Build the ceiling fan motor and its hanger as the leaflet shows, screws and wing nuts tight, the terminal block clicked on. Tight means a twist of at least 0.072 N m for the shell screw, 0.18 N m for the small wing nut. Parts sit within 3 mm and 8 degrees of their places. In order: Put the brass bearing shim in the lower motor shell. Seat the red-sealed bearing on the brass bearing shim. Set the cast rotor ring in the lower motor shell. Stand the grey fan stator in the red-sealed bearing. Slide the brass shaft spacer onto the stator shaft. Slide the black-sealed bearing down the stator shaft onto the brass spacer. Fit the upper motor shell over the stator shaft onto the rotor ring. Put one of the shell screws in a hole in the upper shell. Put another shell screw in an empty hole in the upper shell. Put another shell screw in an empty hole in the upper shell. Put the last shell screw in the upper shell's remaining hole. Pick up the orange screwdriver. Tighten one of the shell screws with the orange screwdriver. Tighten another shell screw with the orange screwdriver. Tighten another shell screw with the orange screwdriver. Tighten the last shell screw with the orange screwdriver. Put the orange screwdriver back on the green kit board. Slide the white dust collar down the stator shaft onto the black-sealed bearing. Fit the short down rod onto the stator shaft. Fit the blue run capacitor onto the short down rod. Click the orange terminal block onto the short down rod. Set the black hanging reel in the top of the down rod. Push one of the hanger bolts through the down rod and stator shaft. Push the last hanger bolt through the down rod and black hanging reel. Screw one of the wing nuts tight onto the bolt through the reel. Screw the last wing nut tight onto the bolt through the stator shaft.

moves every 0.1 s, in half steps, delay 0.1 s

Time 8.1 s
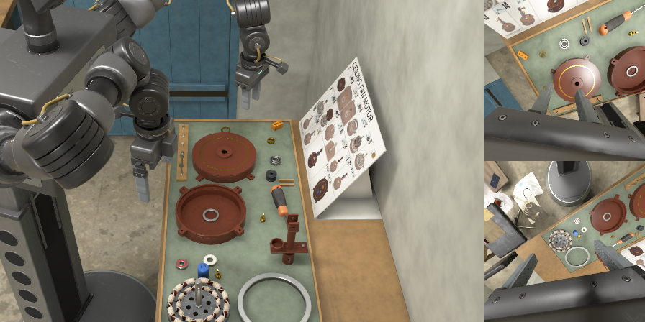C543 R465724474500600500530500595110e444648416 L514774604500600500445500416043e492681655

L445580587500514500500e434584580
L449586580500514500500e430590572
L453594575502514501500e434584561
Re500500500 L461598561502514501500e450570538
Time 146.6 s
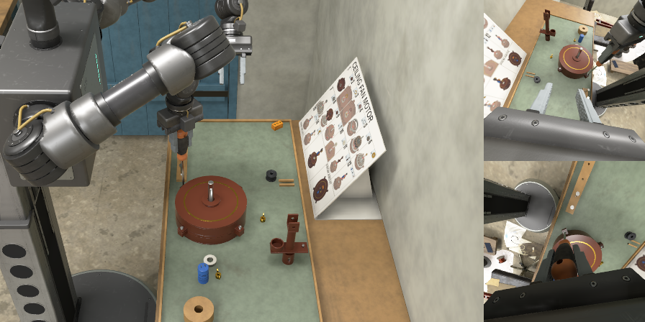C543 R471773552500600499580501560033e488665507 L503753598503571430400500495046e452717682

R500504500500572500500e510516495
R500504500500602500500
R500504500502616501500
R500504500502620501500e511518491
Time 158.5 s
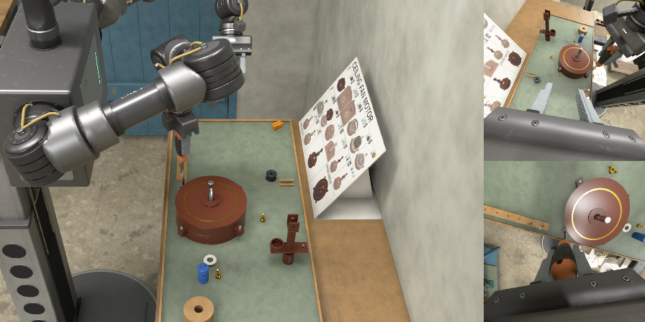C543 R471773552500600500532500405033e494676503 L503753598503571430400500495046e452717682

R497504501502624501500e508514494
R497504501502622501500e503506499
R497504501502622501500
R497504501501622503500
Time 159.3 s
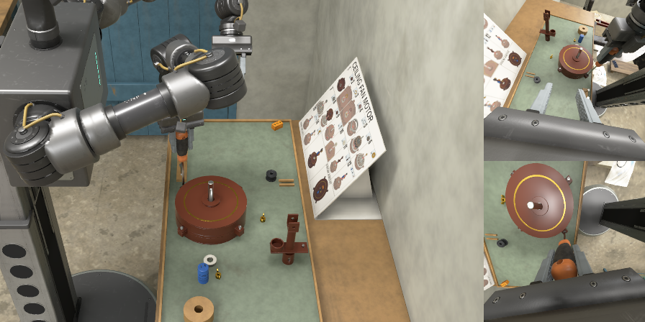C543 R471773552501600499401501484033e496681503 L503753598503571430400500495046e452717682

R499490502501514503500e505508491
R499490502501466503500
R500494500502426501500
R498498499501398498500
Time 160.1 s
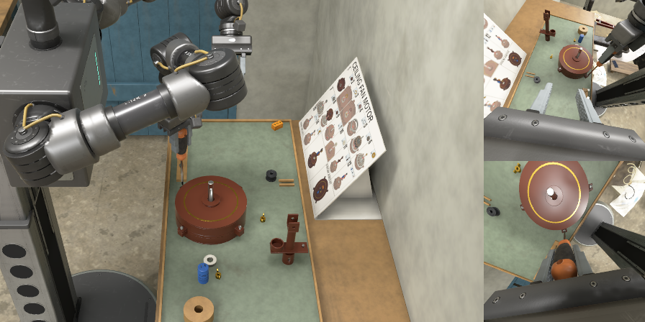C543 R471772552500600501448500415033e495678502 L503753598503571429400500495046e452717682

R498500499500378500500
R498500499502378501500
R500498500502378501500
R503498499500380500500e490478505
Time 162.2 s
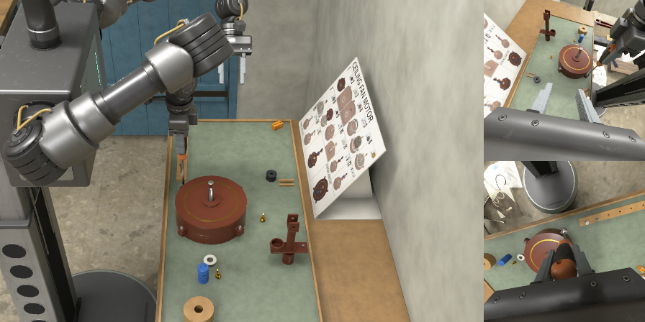C543 R471772552500600499500501600033e487663507 L503753598503571429400500495046e452717682

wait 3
R499506497
R499512497500506500500
R500508500500536500500
R499504502500572500500e507510498
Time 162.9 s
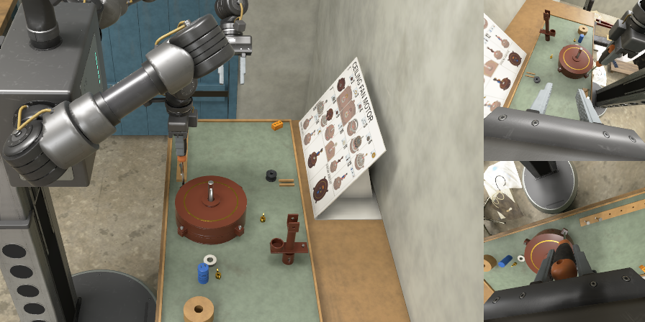C543 R471773552501600499511501599033e488665507 L503753598503571430400500495046e452717682

R500502500502602501500
R500502500502616501500
R500502500502622501500
R500502500500622500500e511518493
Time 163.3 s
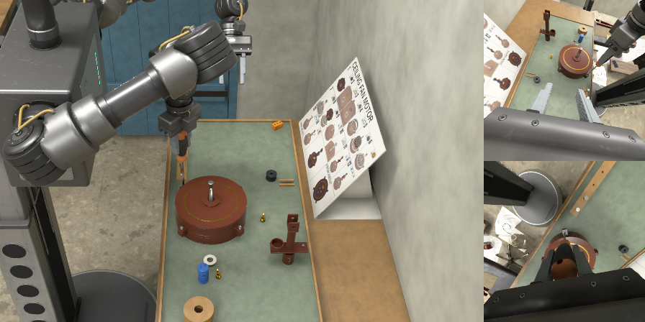C543 R471773552500600499579500561032e490668506 L503753598503571429400500495046e452717682

R498502499500622500500
R498502499499622502500
R499502497501622503500e511520491
R499504497501622503500
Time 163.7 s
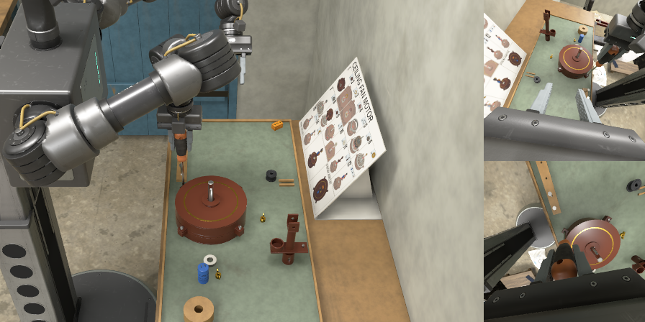C543 R471773552500600500597500476032e492672504 L503753598503571429400500495046e452717682

R498504499501622503500
R498504499499622502500
R498504499501622503500e508518494
R498504499501622503500
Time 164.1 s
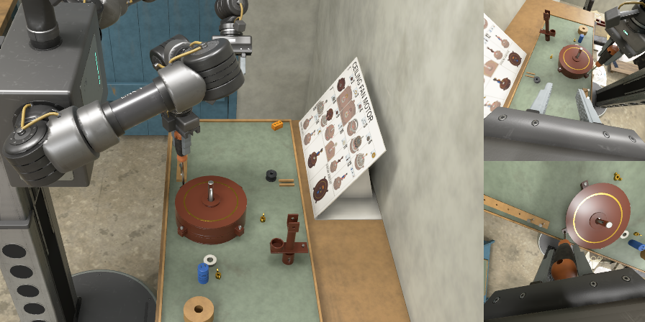C543 R471773552501600500543500410032e494675503 L503753598503571429400500495046e452717682

R496504499501624503500
R497504501501624503500
R497504501501622503500
R497504501503622503500
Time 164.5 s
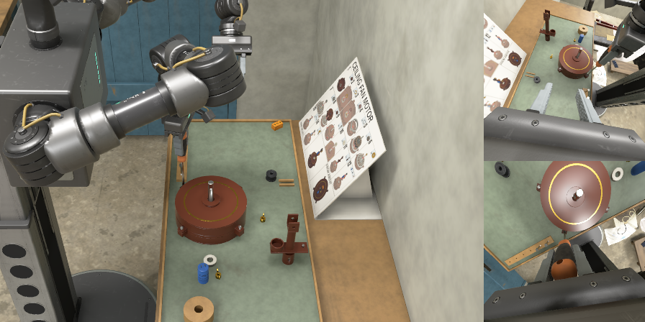C543 R471773552501600500456500410032e495679503 L503753598503571430400500495046e452717682

R497504501503622503500e507514492
R497504501503620503500e499490496
R497504501504610501500
R497502501502594501500
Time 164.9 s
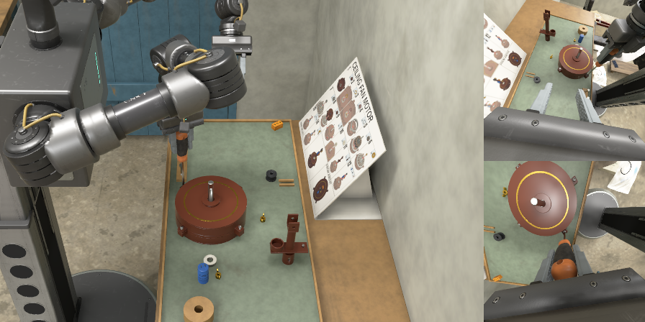C543 R471773552501600500403501475032e495679503 L503753598503571430400500495046e452717682

R497496501501556503500
R499490502501514503500
R497490501501466503500e497484495
R499494497502428501500e498482493
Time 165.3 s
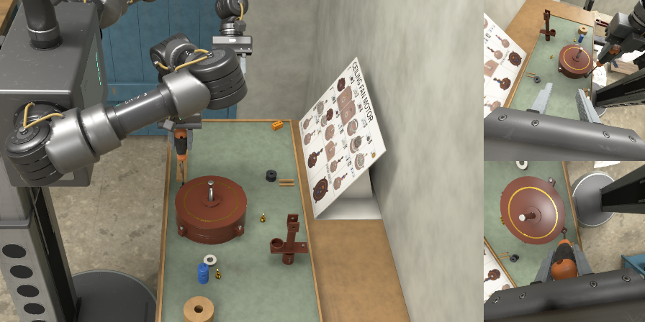C543 R471772552500600500401500489033e495679502 L503753598503571429400500495046e452717682

R499498497502400501500
R500500500500384500500
R502500501500378500500
R500498500500378500500
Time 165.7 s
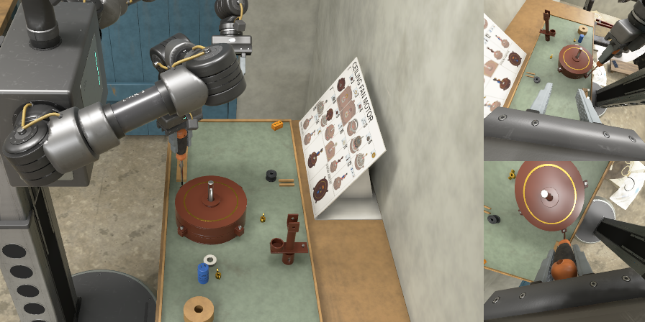C543 R471772552500600500439500421033e495676502 L503753598503571429400500495046e452717682

R500498500501380498500
R500500500501378498500
R498500499500380500500
R500500500500380500500
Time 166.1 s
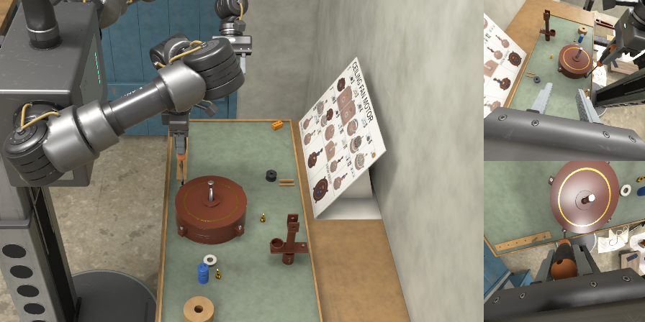C543 R471772552500600500524500403033e493674503 L503753598503571429400500495046e452717682

R500498500500380500500
R500498500500376500500e490480505
R498500499500376500500
R499500497500378500500
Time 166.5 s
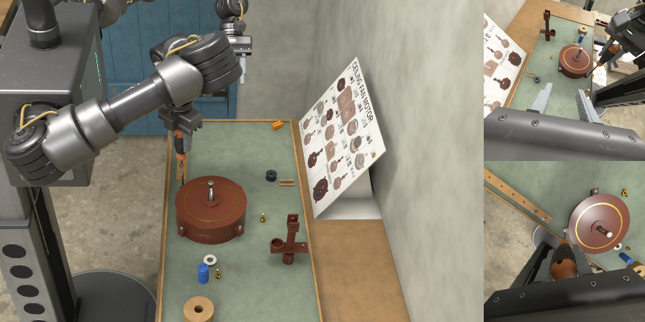C543 R471772552500600500591500458033e491670504 L503753598503571429400500495046e452717682

R498498499499378502500e490480505
R501498498500378500500
R500500500502380501500
R500500500500380500500e487480506
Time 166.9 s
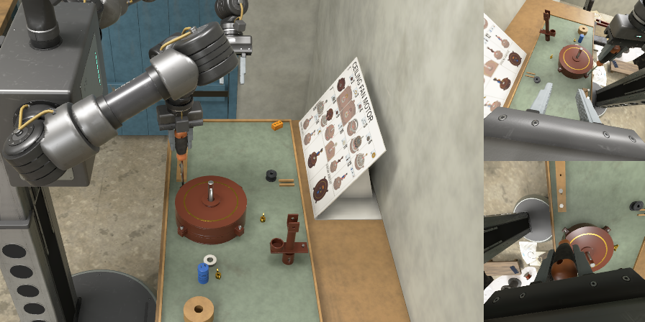C543 R470772552500600500590500544033e489667505 L503753598503571429400500495046e452717682

R501498498500378500500
R500498500500382500500
R500500500500390500500
R500500500500406500500e489484507
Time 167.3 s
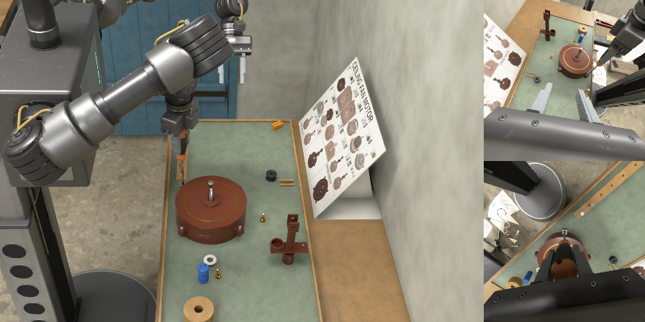C543 R471772552500600500525500597033e487663507 L503753598503571429400500495046e452717682

R498500499500444500500
R501498498
hold
R500498500500500500500
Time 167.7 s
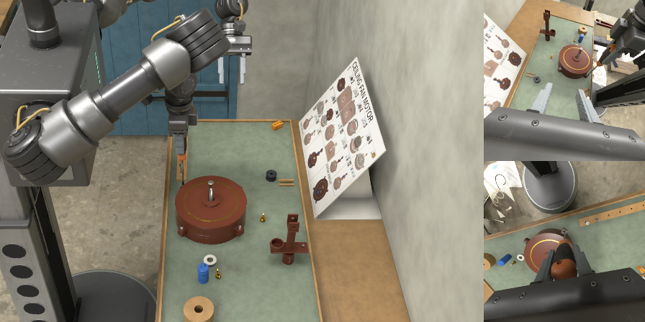C543 R471772552501600500500500600033e486661508 L503753598503571429400500495046e452717682

R500502500
R500506500
R498510499500506500500
R498508499500538500500
R500504500500574500500
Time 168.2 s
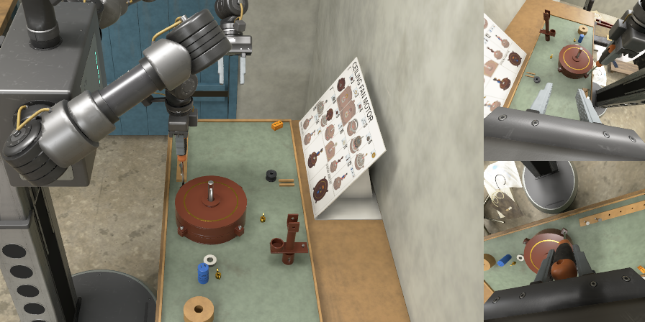C543 R471773552501600499505501600032e486663508 L503753598503571429400500495046e452717682

R500502500502600501500
R500502500502614501500e514518490
R500502500502620501500
R500502500502622501500
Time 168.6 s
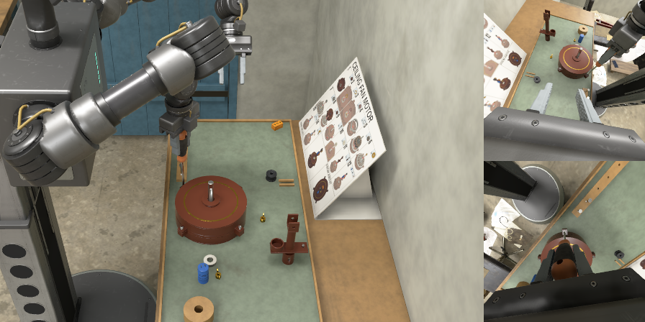C543 R471773552500600499572500569032e489667507 L503753598503571430400500495046e452717682

R498502499500620500500e513520492
R498502499499622502500
R498502499501622503500e511518491
R498502499501622503500
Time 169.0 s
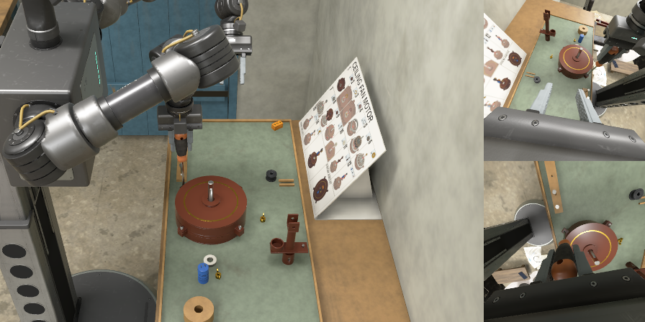C543 R471773552500600499599500487032e491670505 L503753598503571429400500495046e452717682

R498502499501622503500
R498502499501620503500
R497502501499620502500
R497502501499622502500e508518496
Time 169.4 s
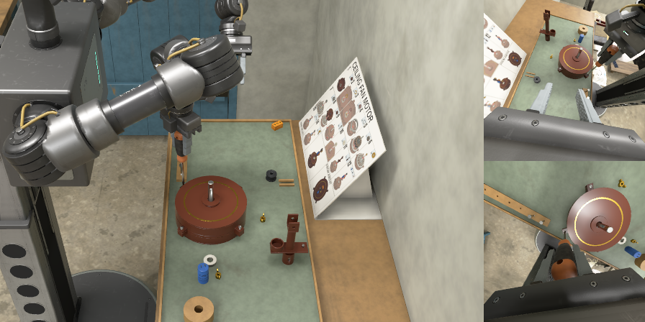C543 R471773552500600500552500414032e494675504 L503753598503571430400500495046e452717682

R496502501501622503500
R496502499502624501500
R498502499502622501500e508520494
R498502499501620503500
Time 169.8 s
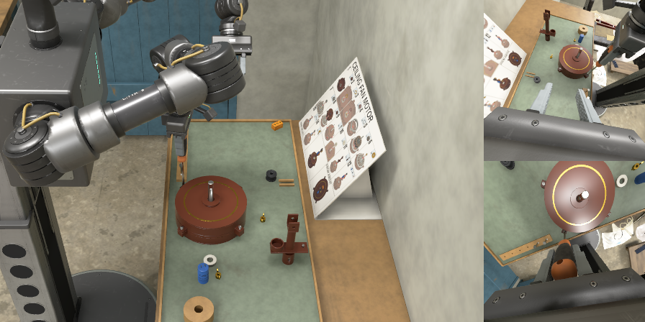C543 R471773552501600500465500406032e495678503 L503753598503571430400500495046e452717682

R497504501501622503500
R497504501501620503500e509518492
R497502501502608501500
R497502501504594501500e499490496
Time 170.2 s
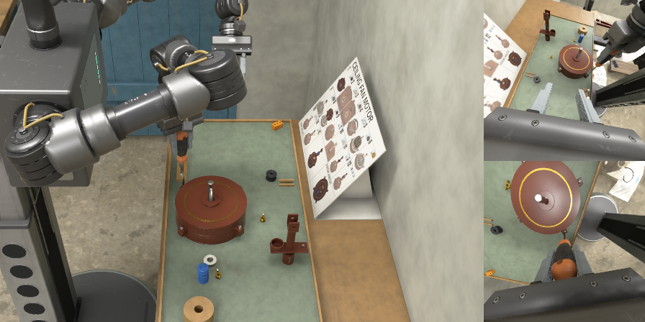C543 R471773552501600499406501467032e496681503 L503753598503571430400500495046e452717682

R498496499503556503500
R497490501501514503500
R497488501502464501500e494482498
R500494500502426501500e494480498
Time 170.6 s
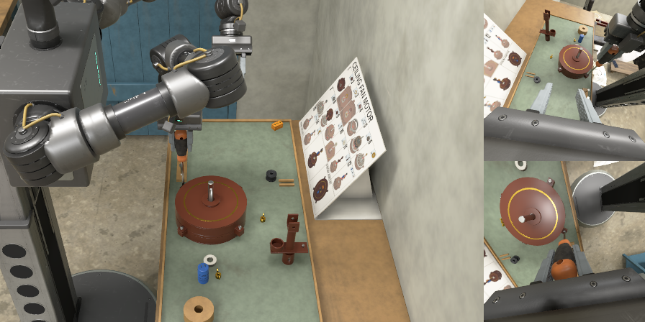C543 R471772552501600500400501496032e495677502 L503753598503571429400500495046e452717682

R500498500500398500500e498492499
R500500500500386500500
R500500500500382500500
R501498498500378500500
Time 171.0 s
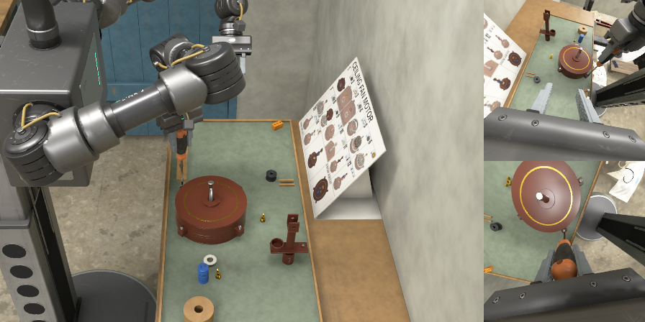C543 R471772552500600501430501428033e494676502 L503753598503571429400500495046e452717682

R500498500500380500500
R498500499500378500500
R498500499501380498500e489480507
R500498500500378500500
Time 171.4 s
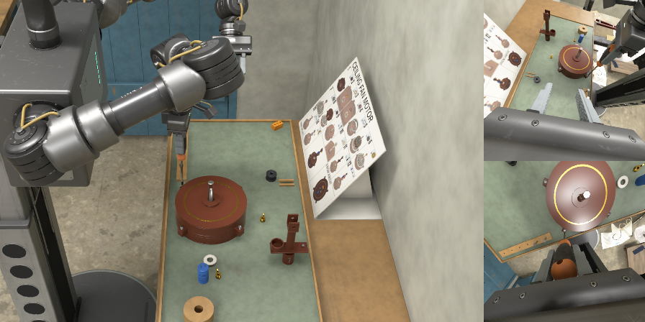C543 R471772552499600500512500401033e493672503 L503753598503571429400500495046e452717682

R500498500500378500500
R500500500500378500500
R498500499502378501500e490482505
R499500497500378500500
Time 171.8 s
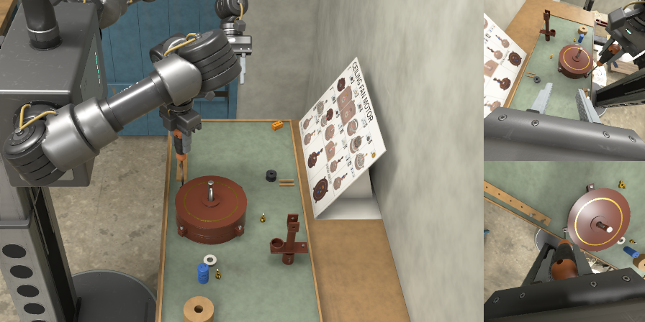C543 R471772552500600500585500448033e491669505 L503753598503571429400500495046e452717682

R501498498500380500500
R500498500500378500500e487480508
R500498500500378500500
R500500500500380500500
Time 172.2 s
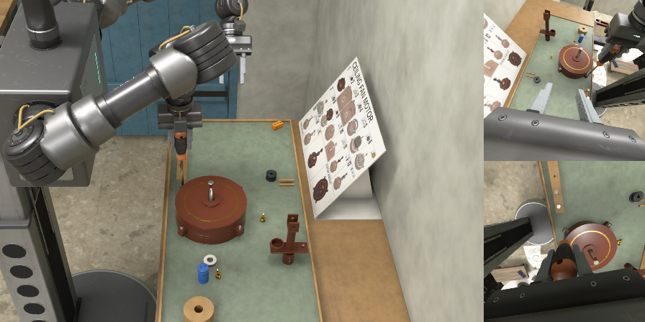C543 R471772552500600499594500534033e488665506 L503753598503571429400500495046e452717682

R500500500499378502500e487482508
R501500498499380502500
R500498500500390500500
R500498500502408501500
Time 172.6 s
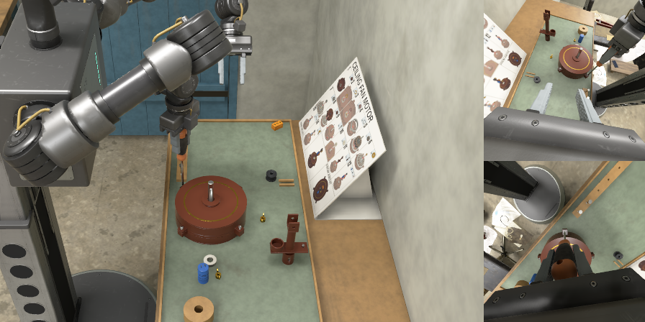C543 R471772552500600499533501594033e485661508 L503753598503571429400500495046e452717682

R498498499500446500500
R499500497500478500500
hold
hold
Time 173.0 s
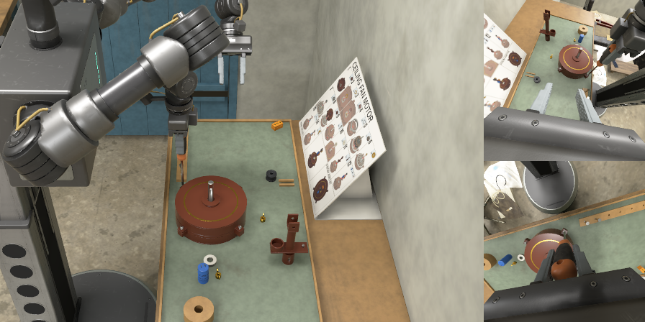C543 R471772552500600500500500600032e485661508 L503753598503571429400500495046e452717682

R500506500
R500512500500506500500e511520499
R500508500500532500500e519530493
R499502502502562501500
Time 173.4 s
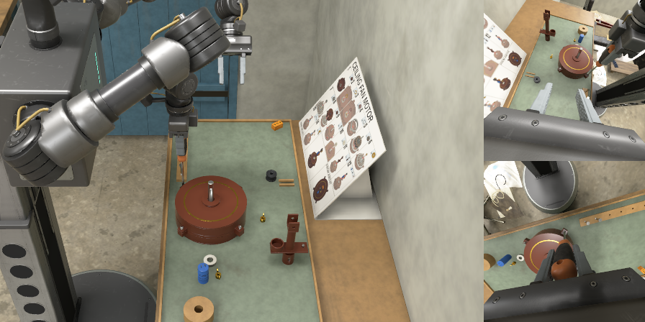C543 R471773552501600499504501600032e487664508 L503753598503571430400500495046e452717682

R500502500502586501500
R500502500502596501500
R500502500502600501500
R498502499502604501500
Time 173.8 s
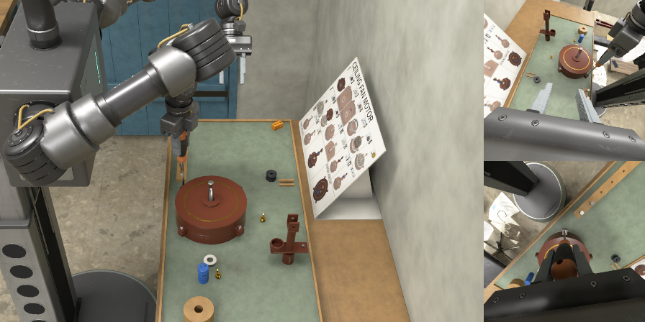C543 R471773552500600499562500579032e490668506 L503753598503571430400500495046e452717682

R498502499500604500500e508514494
R500502500499602502500
R500502500501602503500
R498502499502602501500
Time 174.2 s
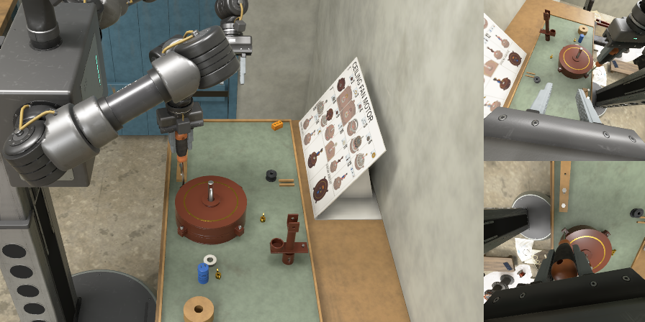C543 R471774552500600499599500515032e491671505 L503753598503571429400500495046e452717682

R498502499502604501500
R498502499501602503500e508514494
R497502501499602502500
R497502501499602502500
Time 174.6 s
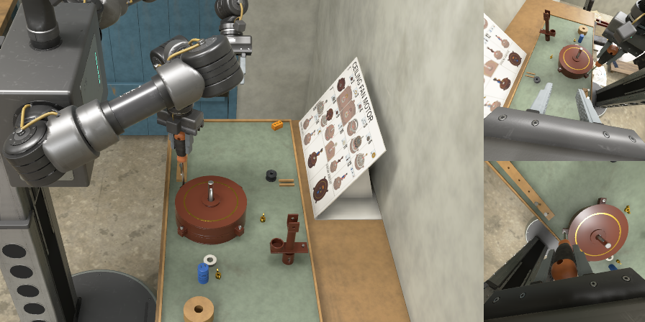C543 R471774552500600500582500443032e493674504 L503752598503571430400500495046e452717682

R497502501501602503500
R498502499501602503500
R498502499501600503500
R498502499501598503500e507512492
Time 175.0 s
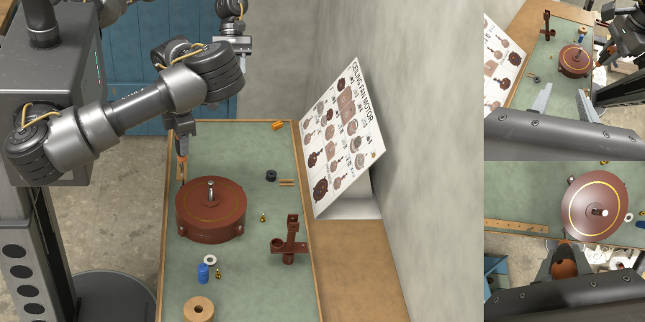C543 R471774552501600500521500402032e495678503 L503753598503571430400500495046e452717682

R500500500500470500500
hold
hold
hold
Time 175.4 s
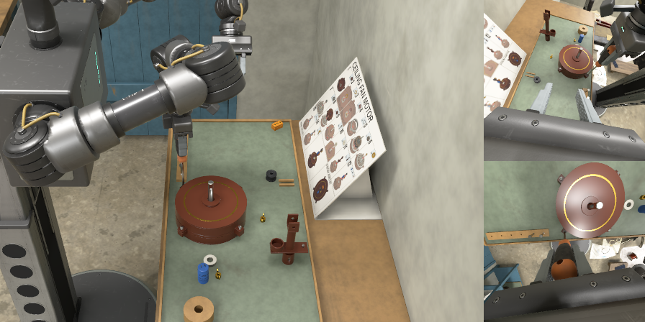C543 R471774552500600500524500403032e494676503 L503753598503571429400500495046e452717682

R500500500500500500500
R500500500500504500500
R498502499502516501500
R498502499502526501500
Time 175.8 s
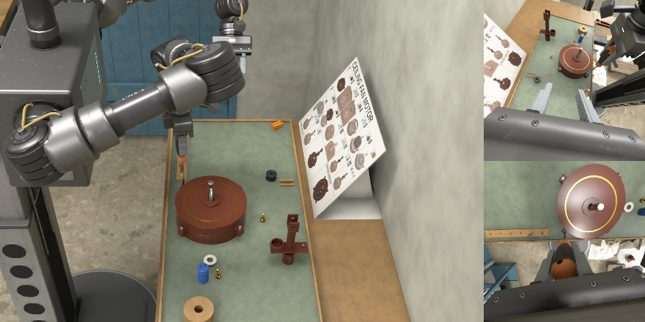C543 R471774552500600500521500402032e494677503 L503753598503571430400500495046e452717682

R497504501502528501500
R499504502501530503500
R499504502501530503500
R497504501501526503500
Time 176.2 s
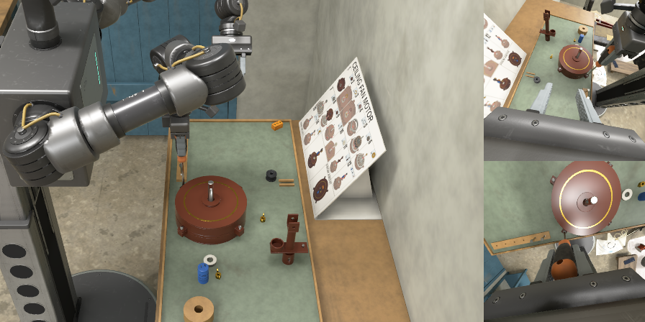C543 R471774552500600500501500400032e495678503 L503753598503571430400500495046e452717682

R497504501502516501500
hold
hold
R500502500502492501500
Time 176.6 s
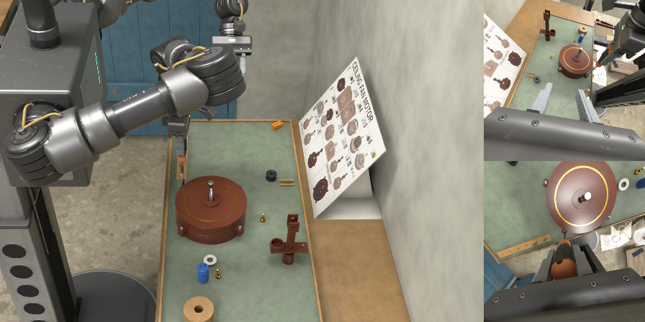C543 R471774552501600500492500400032e495678503 L503753598503571430400500495046e452717682

R500498500500486500500
R500494500500490500500
R500486500500496500500
R498476499
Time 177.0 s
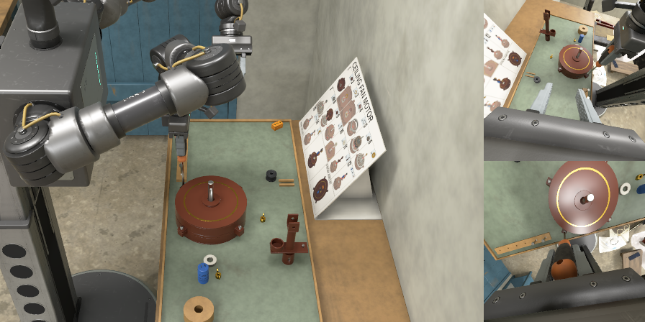C543 R471773552501600500499500400032e495677503 L503753598503571429400500495046e452717682

R501466498500496500500
R511456499500482500500
R523450501500462500500
R546450502500434500500
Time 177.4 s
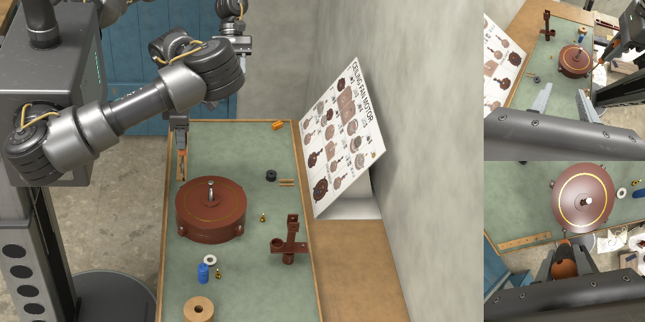C543 R472765552501600500508500400032e493670500 L503753598503571429400500495046e452717682

R566456503499410502500
R585470502499396502500
R596484504500390500500e490474491
R597500504502390501500e491482503
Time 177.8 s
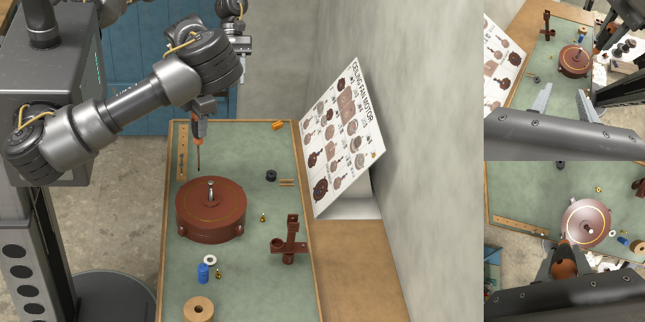C543 R487757553499600500568500427033e492664496 L503753598503571430400500495046e452717682

R593512505502392501500
R578526504503402499500
R560536503501418498500
R535534501500444500500
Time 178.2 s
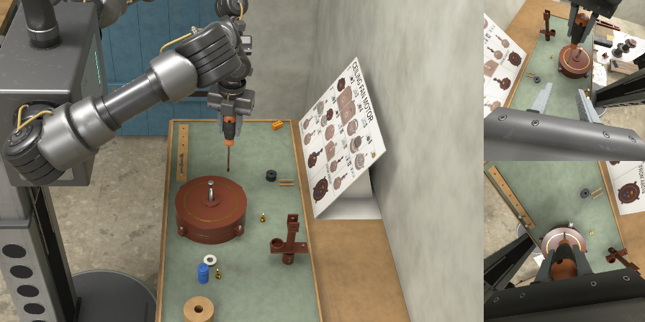C543 R506761553499600500600501492033e491664499 L503753598503571430400500495046e452717682

R515524500500470500500
hold
hold
R498500499
